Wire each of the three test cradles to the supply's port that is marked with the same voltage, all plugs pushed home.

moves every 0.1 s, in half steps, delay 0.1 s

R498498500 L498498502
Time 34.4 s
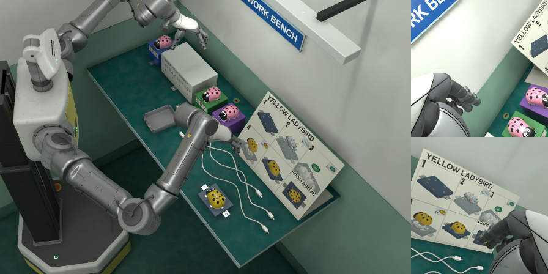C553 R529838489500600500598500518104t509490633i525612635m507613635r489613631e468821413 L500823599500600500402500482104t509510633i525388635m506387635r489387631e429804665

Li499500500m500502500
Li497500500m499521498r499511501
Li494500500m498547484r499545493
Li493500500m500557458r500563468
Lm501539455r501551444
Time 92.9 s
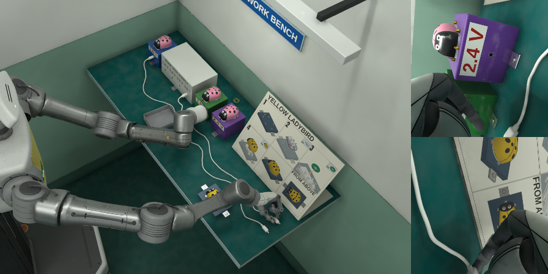C553 R589908461545577454571500570001t516538634i517561635m507549567r489547560e478840418 L507902574469576556412500452011t516468634i517430636m507453580r489456571e418888548

Rt501513496i502488496 L496532498498510499500
L498528499
L497524501
L497516501
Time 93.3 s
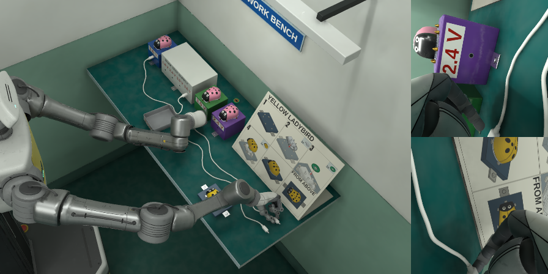C553 R588908461545577454571500570001t517538634i517561635m507549567r489547560e478840418 L507909574473577558409500458011t516468634i517430636m507453580r489456571e415892549

L497510501
L497504501
hold
hold
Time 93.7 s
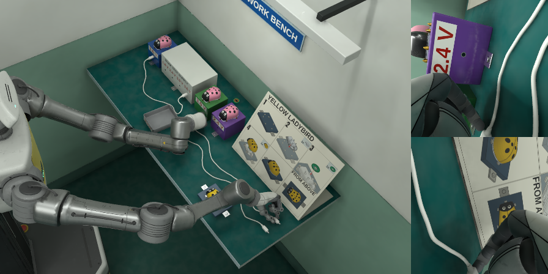C553 R588908461545577454571500570001t517538634i517561635m507549567r489547560e478840418 L507911574473577558409500458011t516468634i516430635m507453580r489456571e415893548

hold
Lt500497500i500504500
L496500500t501496500i501505500
Li501506500
Lt501496500i501507499
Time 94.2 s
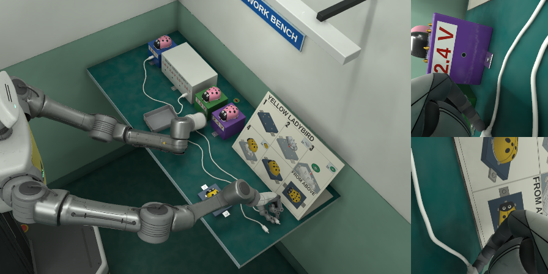C553 R588908461545577454571500570001t517538634i517561635m507549567r489547560e478841418 L507911574473577558409500458006t516465634i516432636m507453580r489456571e415893548

Li501508499
Lt500497500i501508499
Lt501497500
R495494502 L497498503t500501500i501503499
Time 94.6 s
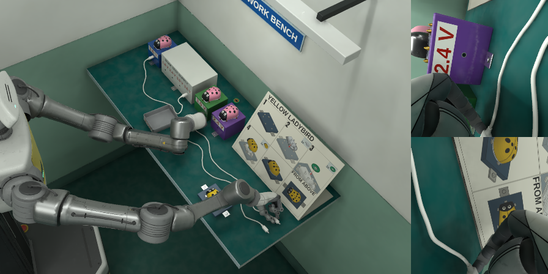C553 R588908461545577454571500570001t517538634i517561635m507549567r489547560e478840418 L507911574473577558409500458002t516462634i517436636m507453580r489456571e415893548

R494480504500498500500 L493482506499502502500t501491497i502513496m500500499r500500499
R492464508499494502500t501513496i502487495e504472506 L489462511t502480492i504522491m500500496r500500497
R487442510497490503500t501513496 L485436515500504500500t502479492
R483424514495486507500t501514496i502486495 L483418519499506502500t501488496i502512496m500500497r500500497
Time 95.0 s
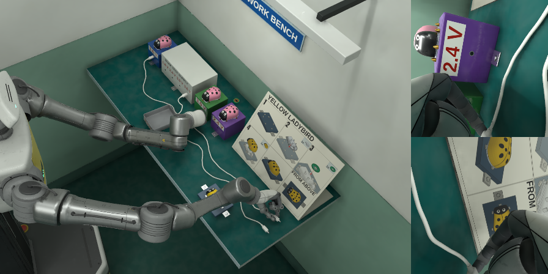C553 R588901463546577455568501573001t517538634i517561635m507549567r489547560e479834417 L506905575474577559409500459000t517461634i517439635m507453577r489456569e415892550

R480410517494484508500t502517494i503483494 L480402522499508502500t501488496m500500497r500500497
R479402524494480508500t502520493i504481492 L477392527499510502500t501485495i502515494m500500497r500500497
R473400532494478508500t502522491i504478490 L474392530500510504500t502482494i503518493m500500497r500499497
R467398540493476510500t503525490i504475488e494428515 L472394534500510504500t502480492i504521491m500500497r500499497
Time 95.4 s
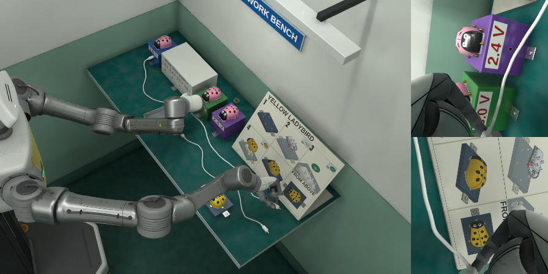C553 R584883467548577459557508582000t517539634i521561635m507549567r489547560e478820414 L502884581477577560406498466000t517461634i517439636m507452573r489456565e417887556

R459404550493474512500t503527489i502473487e492428523 L472402536500512504500t502477491i504523490m500500497r500499497e516462539
R452410560493472512500t503527489 L470410539498514504500t503475489i504525488m500500497r500499497
R444422570493472512500t503527488 L468426539498514504500t503474489i503527487m500500497
R439434576493474510500t503527488 L468438539500512504500t503474489m500499498r500499498
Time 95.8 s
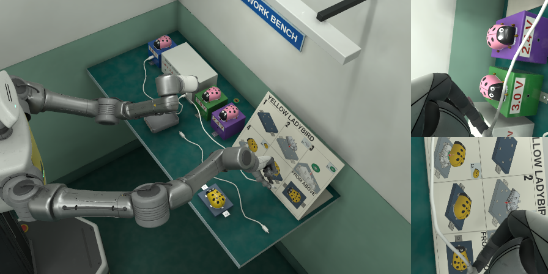C553 R577867477550579464542515590000t517539634i517561635m507549567r489547560e476808416 L497867587480576561403496474000t517460633i520439636m507452570r489455561e419882562

R437448582495474511500t503527488 L469452537501512503500t503474489m500499498r500499499
R436456588495474511500t503527489e496478544 L471460538499514502500t502481493i503519492
R433466591495474511500t503527489e497480549 L471470538498514504500t502489497i502512496
R430474592498474510500t503527489e498486549 L472478536498516504500
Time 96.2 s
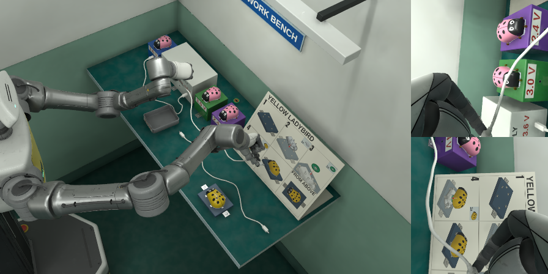C553 R563856497551581471521521595000t517539634i517561635m507549567r489547560e474799423 L491857596486576563401493485000t517461634i517439636m507451568r489454560e418879570

R431484590498472510500t503527489e499496548 L471486531501516503500t502488496i502512496
R431490590498472510500t503527489e500504550 L472492529501518503500t502486495i502513495
R431492590499472508500t503527489e501504553 L474496530498518504500t502488496i502512496
R431494590501474507500t503524490i505476489e499506552 L474496530498518504500
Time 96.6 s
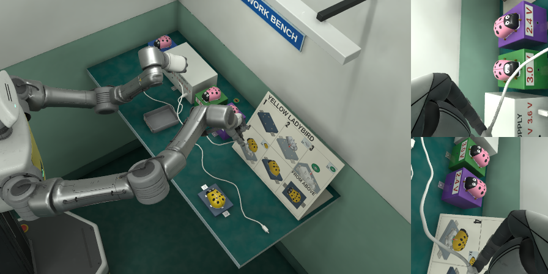C553 R551854513551584479503523597000t517539634i517561635m507549567r489547560e474798429 L486855601491576565400491497000t517461634i517438636m507451567r489454560e415880575

R431494590501474507500t502516495i503484494e499510554 L474496530499520502500
R432494588501474507500t501513496i502486495e497510558 L474496530499520502500i502513495
R432494588502476505500t501512496i502487495e496510559 L474494530499520502500t502487496i502514495
R432494588503476503500t501513496e494512559 L474496530499522502500t502488496i502513495
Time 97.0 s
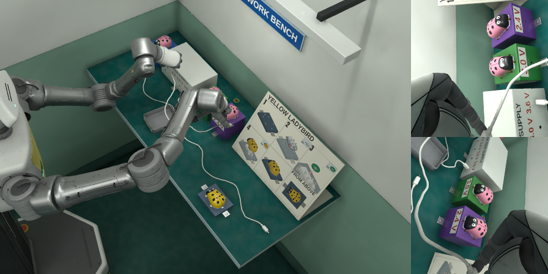C553 R535853535550586490481522596000t517538634i517561635m507549567r489547560e473798441 L481855609500576565401490513000t517461634i517438636m507451567r489454560e410882581

R432496588504476502500t501513496e492514560 L474496530499522502500t502488496
R432496588506478502500t501513496e491514561 L474496530501522503500t502485495i502515494
R430496587506480501500e490514563 L475496528501524503500t502482493i503518493
R430496587507480499500e488514562 L475498528501524503500t502485495i502515495
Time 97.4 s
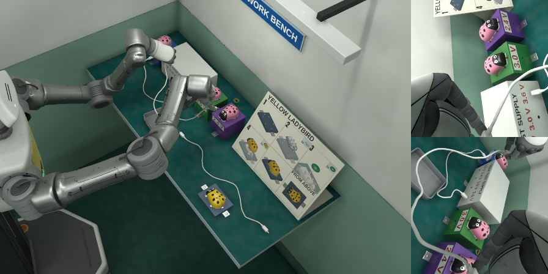C553 R523853552550587499468520593001t516538634i517561635m507549567r489547560e472799450 L477855614509576565404488527000t517461634i517439635m507451567r489454560e407883585

R432504586505482498500e485520565 L476504527499524502500t502483493i503517493
R433512585505482498500e483522565 L476512525499526502500t503480492i504521491
R434526583508484497500e484528558 L480526522499528502500t503478491i504523490
R438540578509484493500t501515495i502486495e485532555 L485538515501528503500t504475490i505525489
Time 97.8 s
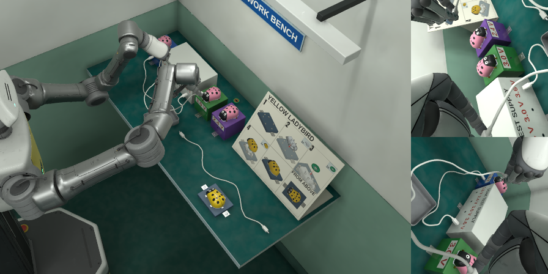C553 R508855573551586510455517588001t516538634i517561635m507549567r489547560e468802465 L473858621521576561412487546000t517461633i520439636m507451567r489454560e399886591

R448564565508484491500t502517494i503484494 L492558508501530503500t504474489i503527487
R461582551508484491500t502520493i503481492 L500576500501532503500t504474489
R480600531508486491500t502523491i504478490 L509592493501532503500t504474489i505526488
R498608514508488491500t503525490i505475489e506570511 L518602488501530503500t504474489
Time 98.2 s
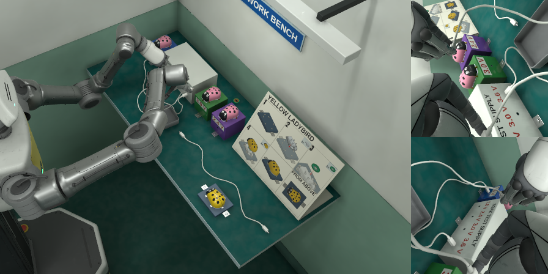C553 R500868585554582518448516584000t517538634i517561635m507549567r489547560e466809471 L473870622531576557423485562000t517461633i517439635m507451567r489454560e393892592

R513612499508490491500t503528488i505473487e508572506 L525606482502526501500
R520608489508492491500t503527489 L528602481500522500500
R522596483506494492500t503527489 L525590482500518500500
R520582483505496493500t503527489 L522576483502516501500e489524480
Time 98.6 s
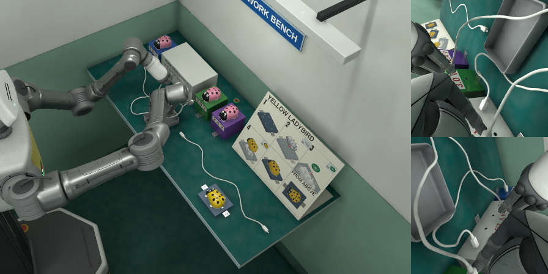C553 R504893586558577526443515581000t517539634i518561635m507549567r489547560e469826471 L479894619540576551437483576000t517461633i518439636m507451567r489454560e383902588

R514560487502496494500t502520493i503480492 L517554486502512501500
R508540491t501512496i501488495 L510536491500508500500
R502516494t501512496 L504516495t504476490i504524489
R498504495t502512496 Lt503484494i502517493
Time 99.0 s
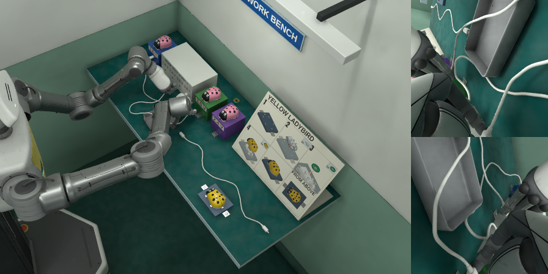C553 R506903585559576528442516580001t517538634i517561635m507549567r489547560e469833471 L482903617543576548442483579000t517460633i518439636m507451567r489454560e382905586

Lt502489497i501512496
hold
Lt503488496i502512496
Lt503488496
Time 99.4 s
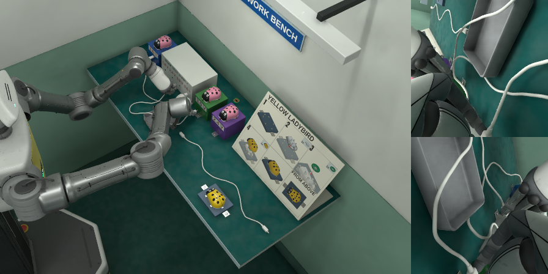C553 R506903584559576528442516580001t517538634i517561635m507549567r489547560e469833471 L482903617543576548442483579000t517461634i517438636m507451567r489454560e382905586

R498496495 L500496496501500498500
R499496493 L501494494
hold
R498498495
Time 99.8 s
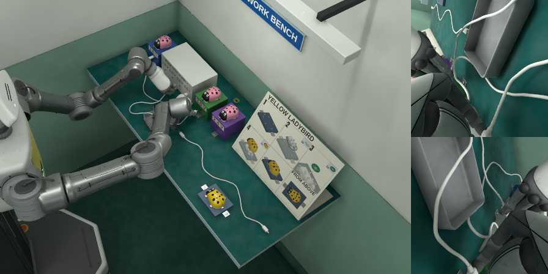C553 R507903584559576528442516580001t517538634i517561635m507549567r489547560e469833471 L482903616544576548442483579000t517461634i517438636m507451567r489454560e382905585

hold
hold
R503498503503500497500 L507498503
R509500510504502495500 L516496509502502501500
R511502509503502497500 L518496510
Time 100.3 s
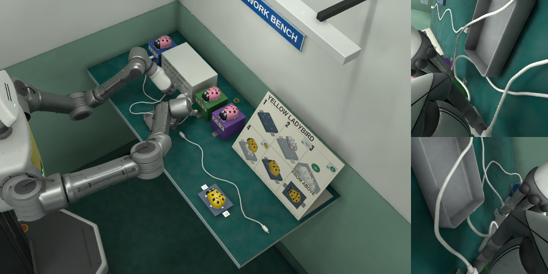C553 R508903585560575529442515580001t517538634i517561635m507549567r489547560e468834472 L484903617544576548442483580000t517461634i517438636m507451567r489454560e383904586

R510500507 L513498510
R507496503 L508498506
R504496502 L506496502
R504498500t502514496i503486495 L506498502t503486495i502515494
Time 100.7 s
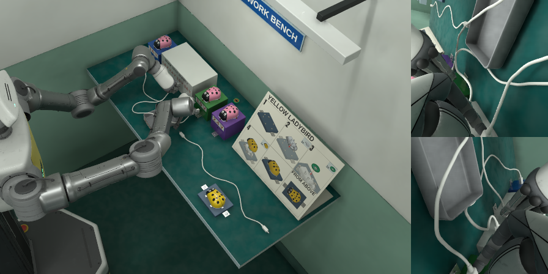C553 R510903587560574529443515581001t517538634i517561635m507549567r489547560e467835473 L486903619544576548442482580000t517461634i517438636m507451567r489454560e384902587

R506500501t502517495i503483494 L505500504t503483494i503518493
R506500501t502520493i503481492 L505502504t504480492i504520491
R506500501t503522491i503478490 L507500505t504478491i504523490
R510500502t503525490i505476489 L509502508t504475489i504525488
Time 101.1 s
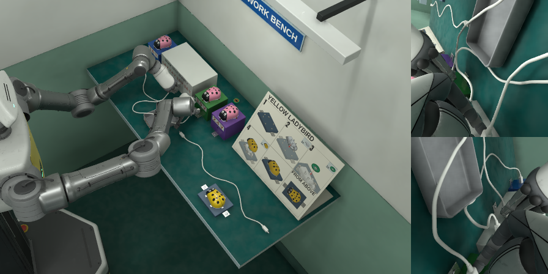C553 R510903587560574529443515581000t517539634i518561635m507549567r489547560e467836475 L487903620544576549442482580000t517460633i520438636m507451567r489454560e385902587

R515498504t503527488i504473487 L511502509t504475489i502527487
R517500507t503527489i503473487 L516502509i501528487
R521502507t503527489 L519502512i503528487
Rt504527489
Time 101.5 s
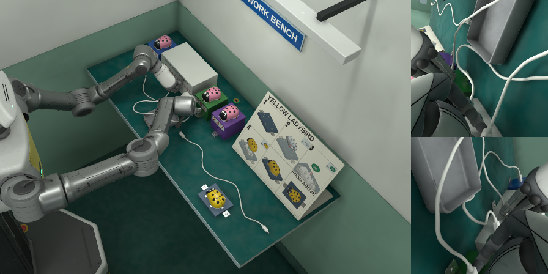C553 R512903588560574529443515580000t517539634i519561635m507549567r489547560e465837477 L488903620544576548442482580000t517459633i519438636m507451567r489454560e386901588

Rt503527488i504474487 Lt502476490
R504500500t503527488e498494506 L506500502t502476490
R499498497t503527488 L501500498t502475490
Rt503528489 L499498497t502475490
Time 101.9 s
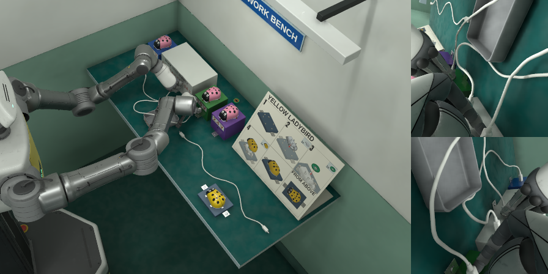C553 R512903588560574529443515581000t517539634i517560635m507549567r489547560e465836477 L488903621544576548443482580000t517460633i517438635m507451567r489454560e386900588

Rt503528489i505474488 L500498500t502475490
Rt503528488 Lt502475489
Rt503528488 Lt502474489
R501498498t503528488 Lt502474489
R497498497t503528488 L499498497t502474489
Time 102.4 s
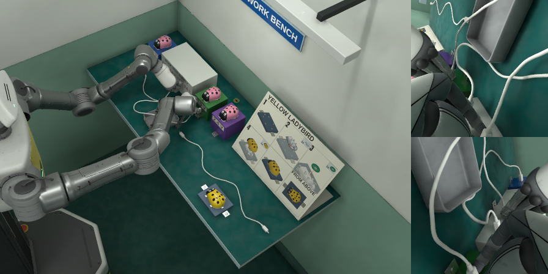C553 R512903588560574529443515581000t517539634i518561635m507549567r489547560e465836477 L488903621544576548443482580000t517460633i517439635m507451567r489454560e386901588

R493498495t503528488 L497498497t502474489
Rt503528488 L497498497t502474489
Rt502525490i504477489 Lt502474489
Rt501517494i502485494 L497498497t502477491i505524489
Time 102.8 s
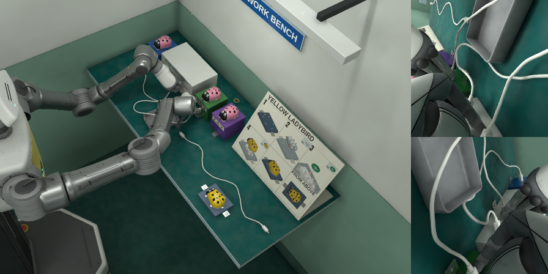C553 R512903588561574529443515581000t517539634i518560635m507549567r489547560e466835476 L488903620544576549442482580000t517460633i517439635m507451567r489454560e386901588

Rt501513496i502488496 Lt501486495i503516494
Rt501511497i502490497 Lt500492498i501510497
R497498497t500504499i501496499 L499498497t500497499i500503499
R499498497t500501500i500500499 L502498501t500499500i500500499
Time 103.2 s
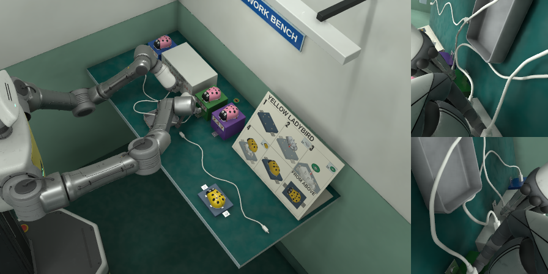C553 R512903588560574529443515581001t516538634i518561636m507549567r489547560e466835476 L488903620544576549442482580001t517461634i517438636m507451567r489454560e385901588

Rt500500499 Lt500500499i500500499
R499498497i500501500 Li500499500
Rt500500499 Lt500501499
R497494497t500498500i500503500 L499494497t500503500i500498500
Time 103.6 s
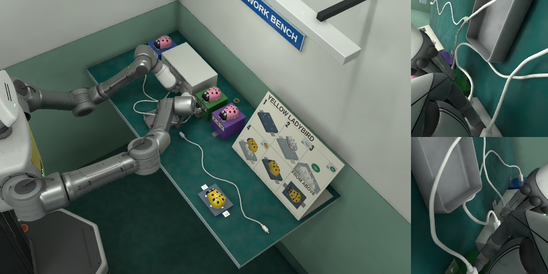C553 R512903588560574529443515581003t516536634i518562635m507549567r489547560e466835476 L488903621544576548442482580003t516462633i517436635m507451567r489454560e386901588

R490482493503506499500t499494500i499506500m500498503r500499503 L492482492500494500500t499506501i499494500m500501503r500501503
R484468487503514499500m500499505r500499506 L487468486501488498500m500501505r500501506
R482458475503520499500t500497500i499504500m500499508r500499506 L483456478502480494500m500501508r500501506e509510478
R488456462504526502500m500500507r500499506 L484454471501474494500i500499500m500501507r500501506
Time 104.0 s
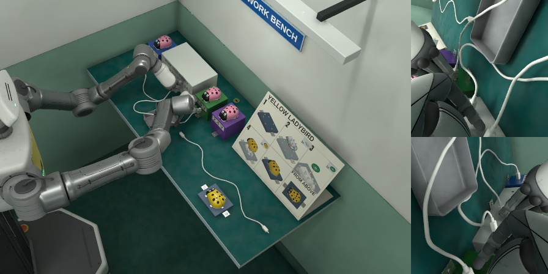C553 R510899587563574526448515584011t515531634i517568635m507547571r489546565e468829473 L487899619542575551438483576011t516468634i516430636m507453571r489455565e386902586

R508466440506530502500t500501500i499501500m500500503r500498505 L492462464501468494500m500499504r500501505
R528480420506532501500m499500502 L500476459501466494500m500500502r500501504
R542492407504530500500m499500502r500499502e530518424 L506488455501468494500m500500502
R548498403504528502500e525514426 L509494454501472494500m500500502
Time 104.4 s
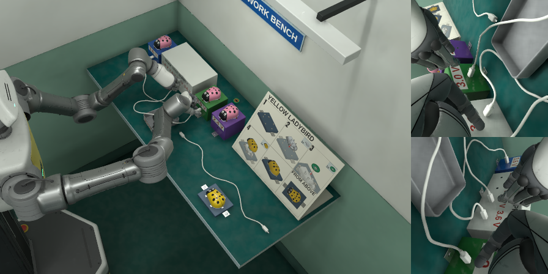C553 R513893574567573514467511594011t515531634i516570635m507547577r489544571e474830458 L485893613533573559422486561011t515469634i517430636m507453577r489456571e389905578

R550500404502526501500m500500502e520514428 L508498456501474494500m500500502e511506474
R550502404502524501500m500500502e517514429 L508500456500476496500m500500502e510508467
R549500406503524499500m500500502e512512431 L508500456500474496500e509504473
R550502404503526499500 L511500455500474496500e509500484
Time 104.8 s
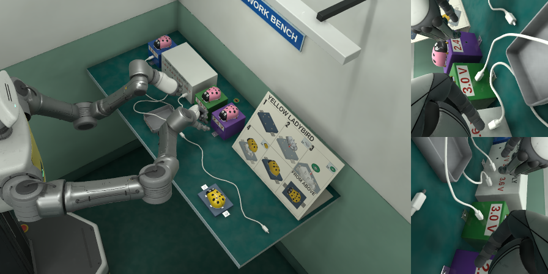C553 R524893554568573504485509598011t515532634i516570635m507547579r489543571e478833442 L487893604524573564411490545011t515469634i517430636m507453580r489456571e391907571

R552500405502526501500 L511500455500474496500e509496495
R551502407502526501500 L511500455500472496500e512494497
R551500407503526499500 L511500455500472496500e517490496
R549502406503526499500 L510500456500472496500e519488495
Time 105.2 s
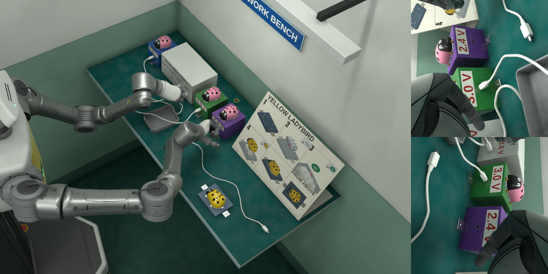C553 R535894534567574493503507600011t515532634i516570635m507547580r489543571e479834428 L489893595513572568404493526011t515469634i517430636m507453580r489456571e393906570

R549500406502526501500 L510498456500472496500e522484494
R548500408504526502500 L510500456498472495500e526482496
R550498408503528499500 L512500457498472495500e528480495
R551502407503528499500 L509500458499472497500e532478492
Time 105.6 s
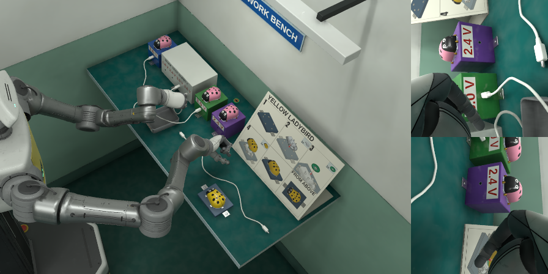C553 R546894514564574482522505598011t515532634i516570635m507547580r489543571e479835416 L491893586502573569400497506011t515469634i517430636m507453580r489456571e398903569

R551500407503526499500 L509498458499474497500e535476489
R549500406502524501500 L509500458497474497500e534480476
R548498408502524501500 L509500458497474497500e535482463
R550498408502524501500 L509498458499474497500
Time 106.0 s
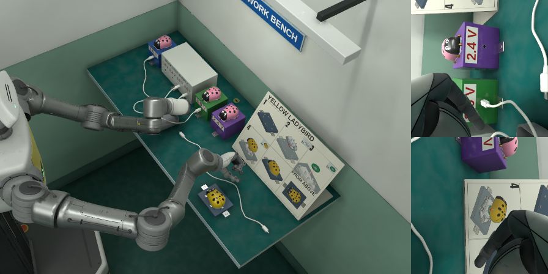C553 R555895496561575473537503593011t515532634i516570635m507547580r489543571e477836409 L493894578491573567401498489011t515469634i517430636m507453580r489456571e403900566

R551500407503524499500 L509500458499476497500
R551500407501524498500 L511500459499476497500
R551500407501524498500 L511502459498476499500
R548502408502524501500e497500488 L511502459498476499500
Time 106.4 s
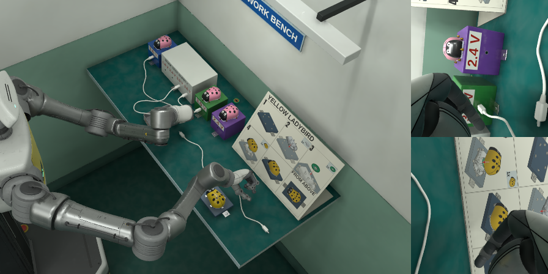C553 R566895476555576464553502585011t515532634i516570635m507547580r489543571e476837402 L495894569481574564404500471011t515469634i517430636m507453580r489456571e409897557

R548506409502526501500 L511508459496474498500
R545510419503530499500 L510516461496470498500e531470459
R531526444501530498500 L507530473498470499500e527472477
R516536474501526498500 L506538485498474499500e520476489
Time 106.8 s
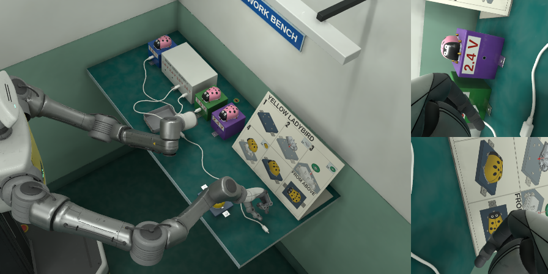C553 R577898455546577455570500571011t515532634i516570635m507547580r489543571e475839400 L497897559468576557413500450011t515469634i517430636m507453580r489456571e417890546

R504536495501520498500 L504536495498480499500e515480496
R498526504501514498500 L500530500498486499500e509488495
R495514502 L497516501
R495504502
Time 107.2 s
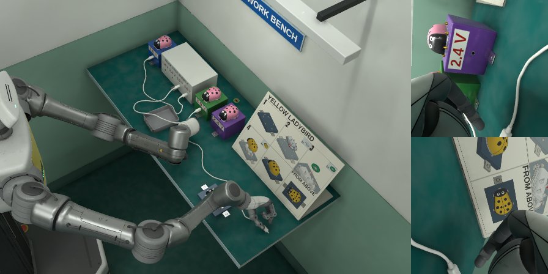C553 R579904453540577450578500562011t515532634i516570635m507547580r489543571e476843404 L498904558461576552420500440011t515469634i517430636m507453580r489456571e419888546

hold
hold
R497498501500502500500 L497498501
hold
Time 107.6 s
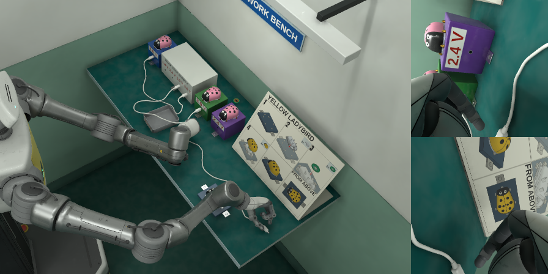C553 R578905453540577450579499562011t515532634i516570635m507547580r489543571e476844404 L498905558461576551421500439011t515469634i517430636m507453580r489456571e419888546

R497496501500500500500 L497498501
L497498503
hold
hold
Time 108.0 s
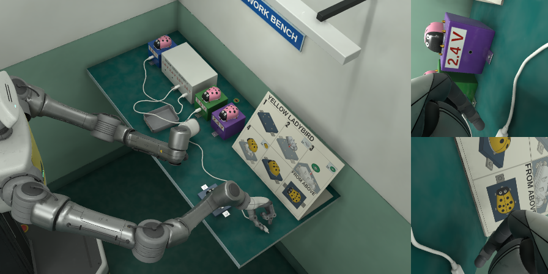C553 R579905453540577450579499561011t515532634i516570635m507547580r489543571e476844404 L498905558461576551420500439011t515469634i517430636m507453580r489456571e418888546

hold
R495502502 L497504503
R495508502 L497508503
R496514505 L497516501501498498500
R497518503498500499500 L497520501
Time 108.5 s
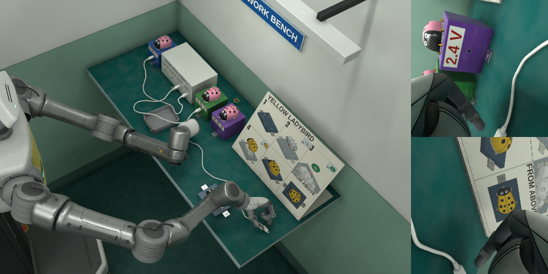C553 R578906454539577450579500561011t515532634i516570635m507547580r489543571e476844404 L498906558461576551421500439011t515469634i517430636m507453580r489456571e418889546

R497518503 L497522501
R497518501 L497520501
R497512501 L497514501
R496508500 L497510501
